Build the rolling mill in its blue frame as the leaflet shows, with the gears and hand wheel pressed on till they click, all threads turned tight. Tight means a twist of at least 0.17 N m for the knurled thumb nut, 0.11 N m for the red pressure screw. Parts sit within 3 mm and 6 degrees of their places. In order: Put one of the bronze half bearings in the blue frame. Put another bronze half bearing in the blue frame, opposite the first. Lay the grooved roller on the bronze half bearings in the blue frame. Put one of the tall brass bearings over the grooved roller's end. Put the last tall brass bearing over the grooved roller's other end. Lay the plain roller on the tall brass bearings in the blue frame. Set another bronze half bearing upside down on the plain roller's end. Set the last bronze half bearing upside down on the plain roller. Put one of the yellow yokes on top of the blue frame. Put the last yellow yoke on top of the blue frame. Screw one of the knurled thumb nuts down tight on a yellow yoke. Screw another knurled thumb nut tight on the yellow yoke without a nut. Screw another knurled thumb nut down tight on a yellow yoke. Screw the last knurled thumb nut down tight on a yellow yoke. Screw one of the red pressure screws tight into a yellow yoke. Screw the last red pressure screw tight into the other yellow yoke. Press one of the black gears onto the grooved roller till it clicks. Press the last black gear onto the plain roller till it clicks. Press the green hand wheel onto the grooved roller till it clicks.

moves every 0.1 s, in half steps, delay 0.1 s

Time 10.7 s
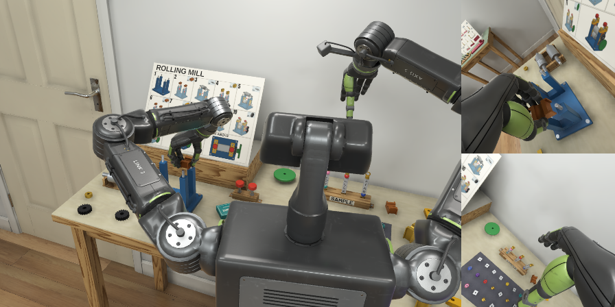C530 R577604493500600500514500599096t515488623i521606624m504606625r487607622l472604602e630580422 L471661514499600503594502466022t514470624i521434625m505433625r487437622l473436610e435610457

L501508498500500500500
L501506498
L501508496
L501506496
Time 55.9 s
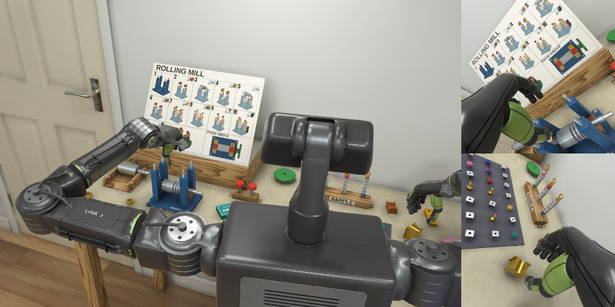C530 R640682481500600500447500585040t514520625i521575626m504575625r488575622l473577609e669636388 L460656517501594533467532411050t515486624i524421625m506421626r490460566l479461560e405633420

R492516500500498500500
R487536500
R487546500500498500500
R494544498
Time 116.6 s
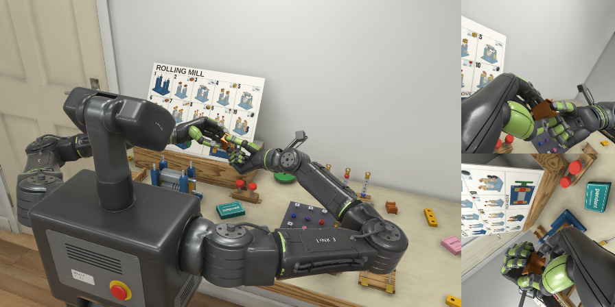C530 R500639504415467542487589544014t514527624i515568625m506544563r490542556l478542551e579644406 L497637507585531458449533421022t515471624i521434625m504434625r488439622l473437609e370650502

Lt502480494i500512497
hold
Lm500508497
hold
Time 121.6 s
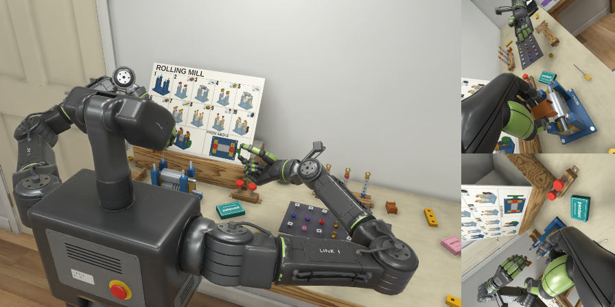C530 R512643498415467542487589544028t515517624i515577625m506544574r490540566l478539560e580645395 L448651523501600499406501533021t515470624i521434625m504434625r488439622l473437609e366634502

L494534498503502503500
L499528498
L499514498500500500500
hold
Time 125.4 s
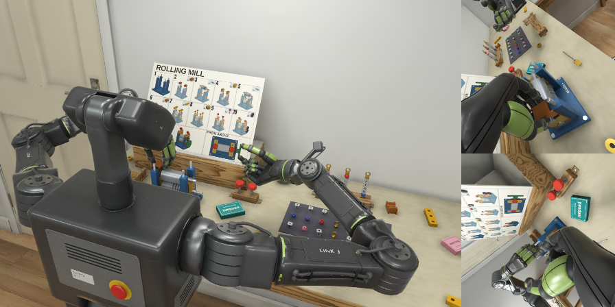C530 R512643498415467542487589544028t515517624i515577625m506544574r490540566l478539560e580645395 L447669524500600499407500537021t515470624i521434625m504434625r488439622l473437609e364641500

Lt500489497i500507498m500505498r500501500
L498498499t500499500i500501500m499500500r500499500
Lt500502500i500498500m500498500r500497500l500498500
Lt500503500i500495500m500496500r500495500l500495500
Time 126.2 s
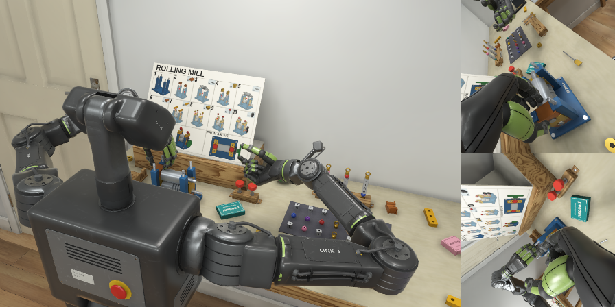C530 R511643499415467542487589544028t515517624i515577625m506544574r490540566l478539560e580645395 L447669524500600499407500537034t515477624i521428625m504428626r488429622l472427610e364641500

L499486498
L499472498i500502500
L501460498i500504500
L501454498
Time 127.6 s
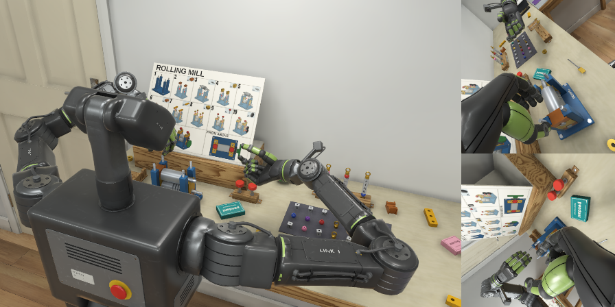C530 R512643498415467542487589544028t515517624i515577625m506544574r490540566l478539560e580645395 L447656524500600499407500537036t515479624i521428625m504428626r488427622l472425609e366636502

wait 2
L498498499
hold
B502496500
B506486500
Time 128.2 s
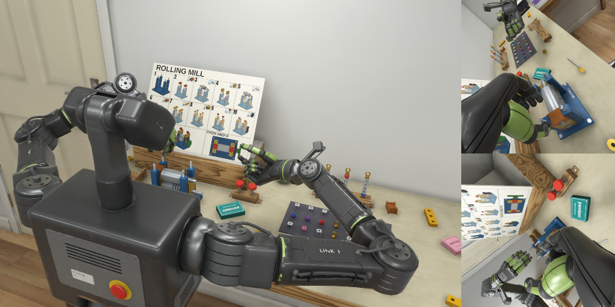C530 R512643498415467542487589544028t515517624i515577625m506544574r490540566l478539560e580645395 L447656524500600499407500537036t515479624i521428625m504428626r488427622l472425609e366637501

B512472501
B517460501
B521451501
B523447501
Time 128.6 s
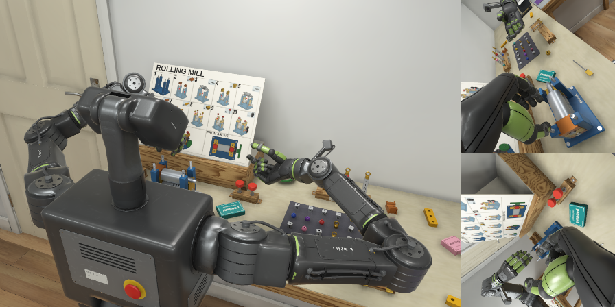C530 R521643499415467542487589544028t515517624i515577625m506544574r490540566l478539560e592646396 L457656525500600499407501537036t515479624i521428625m504428626r488427622l472425609e377636502

B522449501
B519457501
B513469500
B507483500
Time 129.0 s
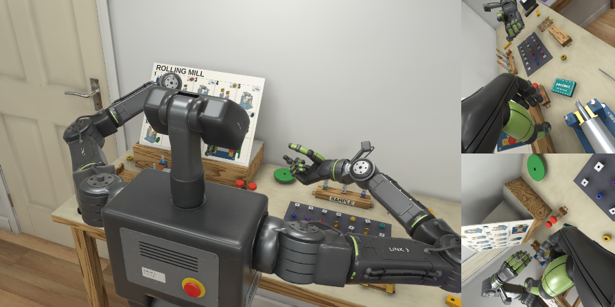C530 R547644501415466541486589544028t515517624i515577625m506544574r490540566l478539560e615645398 L482656526499600499407500536036t515479624i521428625m504428626r488427622l472425609e400637503

hold
hold
hold
hold
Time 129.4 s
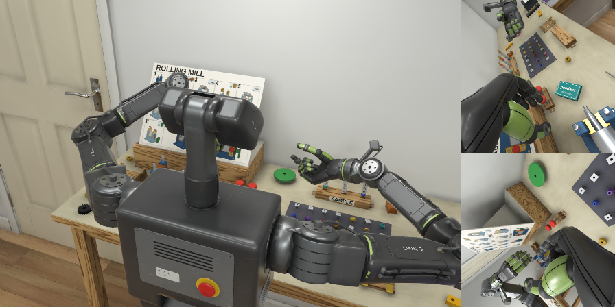C530 R549643501415467541487589544028t515517624i515577625m506544574r490540566l478539560e620645398 L485656526500600499407500536036t515479624i521428625m504428626r488427622l472425609e404637503

L509498498
hold
hold
hold
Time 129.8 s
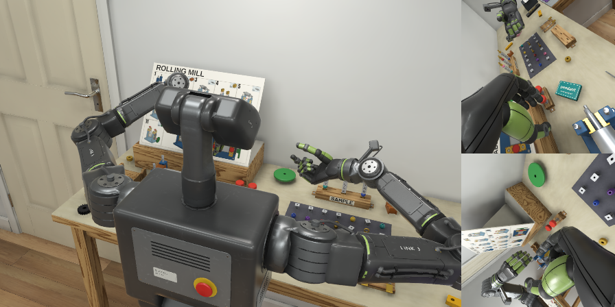C530 R550643501415467542487589544028t515517624i515577625m506544574r490540566l478539560e619645398 L485656526500600499407500536036t515479624i521428625m504428626r488427622l472425609e405637503

hold
hold
R520496502504494487500t500499500i500501500
R542496506508486473500
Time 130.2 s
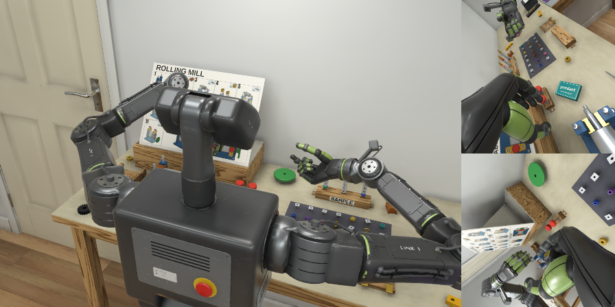C530 R550643501415467541487589544028t515517624i515577625m506544574r490540566l478539560e619645398 L485656526500600499407500536036t515479624i521428625m504428626r488427622l472425609e404636503

R560492510513478462500
R567492512516474455500
R576490512517474451500
R580490513516472446500
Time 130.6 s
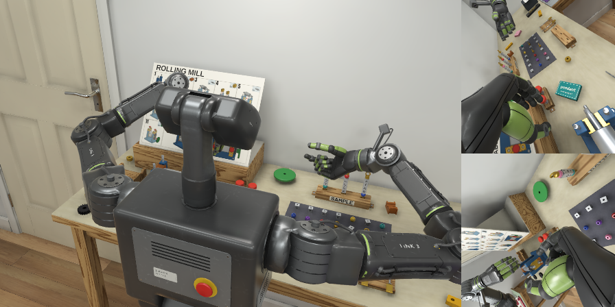C530 R561643503404487526503586551029t515517624i515577625m506544574r490540566l478539560e619644402 L485656526500600499407500536036t515479624i521428625m504428626r488427622l472425609e404636503

R580488511517472444500
R578490511519472445500
R576490512519470445500
R576490512517470444500
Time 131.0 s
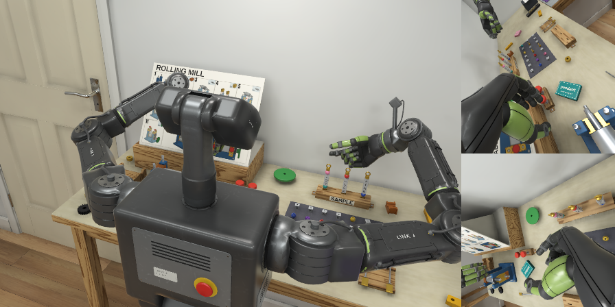C530 R579643505403523507522573565029t515517624i515577625m506544574r490540566l478539560e618640412 L485656526500600499407500536036t515479624i521428625m504428626r488427622l472425609e404636503

R576490512517472444500e485460542
R574490512519472443500e487458536
R572492509519470443500
R572496509519470445500
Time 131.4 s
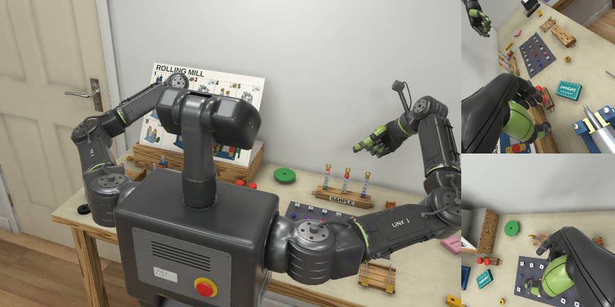C530 R596642508420560494532551580029t515517624i515577625m506544574r490540566l478539560e615632421 L485656526500600499407500536036t515479624i521428625m504428626r488427622l472425609e404637503

R572510509519470445500
R572526509519472445500
R567550507518474447500
R561572506516476453500
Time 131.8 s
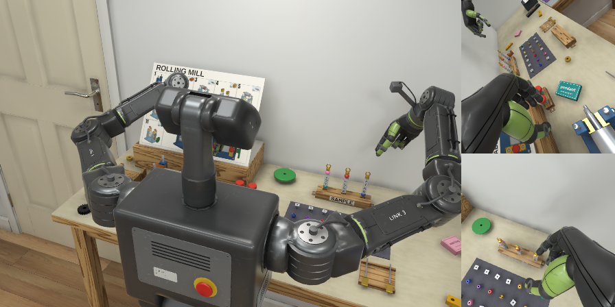C530 R613646510452587490528526592029t515517624i515577625m506544574r490540566l478539560e613628425 L485656526500600499407500536036t515479624i521428625m504428626r488427622l472425609e404636503

R553586503513478458500
R548590502511480462500e509532471
R541586502512482466500
R537580503511484472500
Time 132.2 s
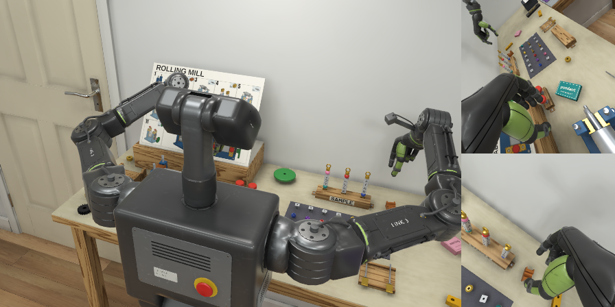C530 R627664512483598494518509598029t515517624i515577625m506544574r490540566l478539560e616635420 L485656526500600499407500536036t515479624i521428625m504428626r488427622l472425609e404636503

R525572501508490479500
R515560500506494487500
R504550499
R501540498
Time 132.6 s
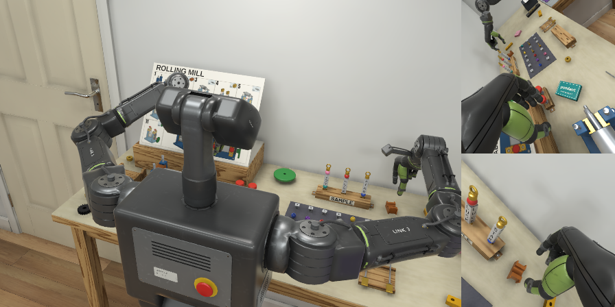C530 R634680513499600500510500599029t515517624i515577625m506544574r490540566l478539560e617641416 L485656526500600499407500536036t515479624i521428625m504428626r488427622l472425609e404636503

R499522498
R499506498
hold
hold
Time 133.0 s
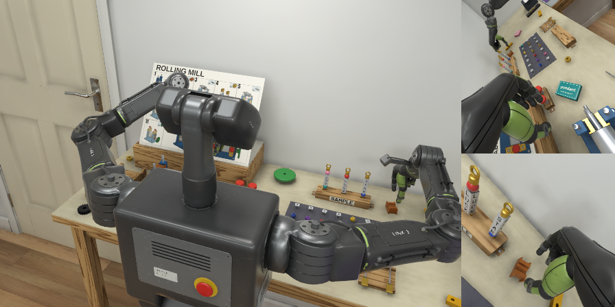C530 R634686513500600500510500599029t515517624i515577625m506544574r490540566l478539560e617644415 L485656526500600499407500536036t515479624i521428625m504428626r488427622l472425609e404636503

R496516501
R493534502
R494542500498500499500
R496536499
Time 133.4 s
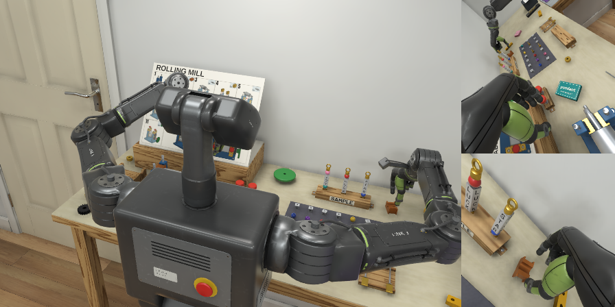C530 R633690513500600500510500599029t515517624i515577625m506544574r490540566l478539560e616645415 L485656526500600499407500536036t515479624i521428625m504428626r488427622l472425609e404636503

R496528499
R496518499
R497514497
R498510499
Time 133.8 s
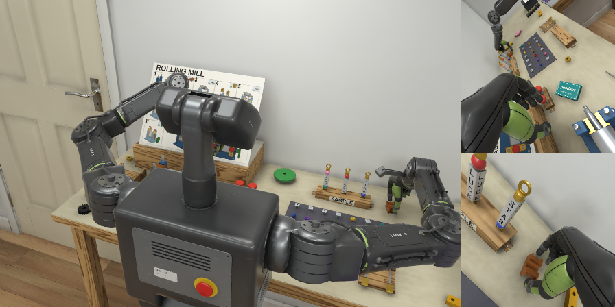C530 R633697513500600499510501599029t515517624i515577625m506544574r490540566l478539560e616648416 L485656526500600499407500536036t515479624i521428625m504428626r488427622l472425609e404636503

hold
hold
hold
Rt500512500i500489500
R499498498
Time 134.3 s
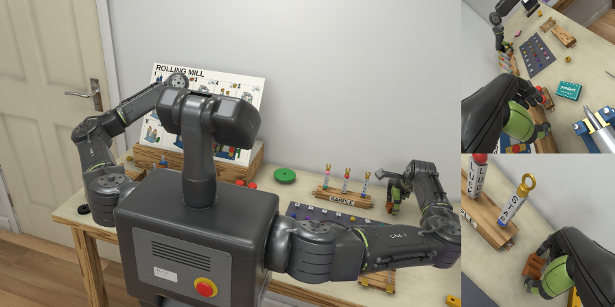C530 R633699514500600500510501599029t515517624i515577625m506544574r490540566l478539560e616649416 L485656526500600499407500536036t515479624i521428625m504428626r488427622l472425609e404636503

Rt500501500i500498500
Rt501504499i501496499m500500499r500500499l500500499
Rt501511497i502489497m500500497r500500497l501500498
Rt502521495i503480495l501501497
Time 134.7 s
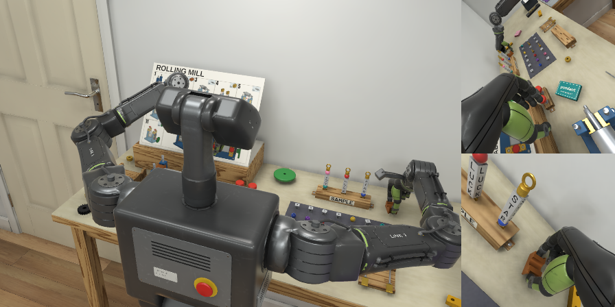C530 R633699513500600500510500599017t515525624i515569625m506544574r490540565l478539559e616649416 L485656526500600499407500536036t515479624i521428625m504428626r488427622l472425609e404636503

Rm500500497r500500497
Rm500500497r500500497l501500497
Rm500500497r500500497l500500498
Rm500500497r500500497l500500498
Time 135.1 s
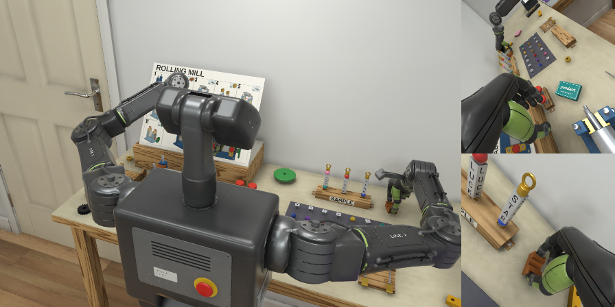C530 R633699513500600500510500599014t515527624i516568625m506544569r490540561l479539556e616649416 L485656526500600499407500536036t515479624i521428625m504428626r488427622l472425609e404636503

Rm500500497r500500497l500500498
hold
Rm500500497r500501498l500501498
R498488499 L503494489506504495500t500502500i500498500m500498499r500498500l500498500
R496472499e502484501 L510486474516514490500
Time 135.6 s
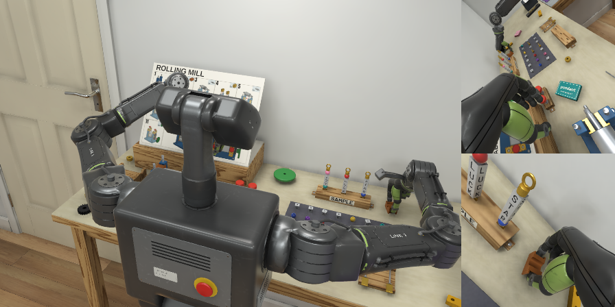C530 R633699513500600500510500599014t515527624i516568625m506544566r491540558l479540553e616649416 L485656526500600499407500536036t515479624i521428625m504428626r488427622l472425609e404636503

R494448498m500501498r499501499l500501499 L519478458526522483500m500498500
R493430496499502502500 L525472445534528477500
R485414493496504507500 L528470435540532472500
R473402492490504512500t502518495r500502499l500501499 L531468432543536469500
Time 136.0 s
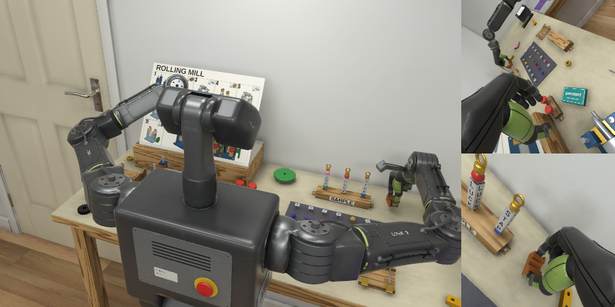C530 R633690513499600499511501599015t515527624i516568625m506545563r490541557l478541552e617645415 L490653519512598516413503550040t515481624i521426625m504425625r488425622l472423609e401637502

R463394491488504513500 L533466433543538469500
R461392492487506515500 L532468434543538469500
R461392492487506517500e490450533 L533468433543538469500e492508498
R461392490486508519500e486446533 L533470433543538469500e496508499
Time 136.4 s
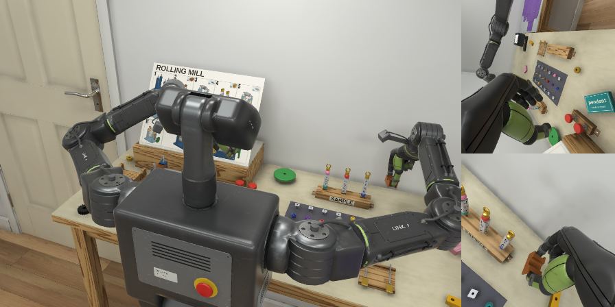C530 R626669511490599491514510599015t515527624i516568625m506545563r490543556l478542551e616637419 L498645506540583539431500572040t515481624i521426625m504425625r488425622l472423609e399639500

R460392488484508518500 L533470433543538469500e504508501
R458394487484506518500 L532470434543538469500
R448404486483508522500 L533470437543538469500
R432422482476512530500 L533474439543536469500
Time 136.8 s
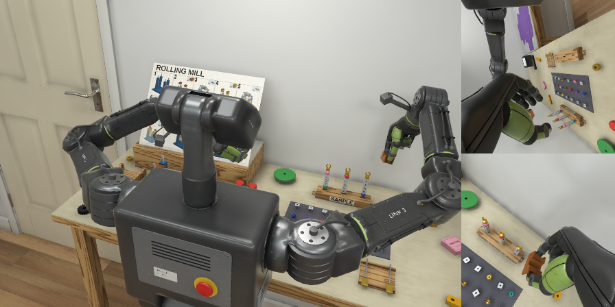C530 R617646508476595481517523596015t515527624i516568625m506545563r490543556l478542551e612625426 L507638492568557546452487587040t515481624i521426625m504425625r488425622l472423609e399640500

R417448477468514536500 L532474441540534470500
R404474473465516542500 L531476445538534472500
R398494470463516545500 L535480460530526478500
R398504470463518547500 L541492483519516487500
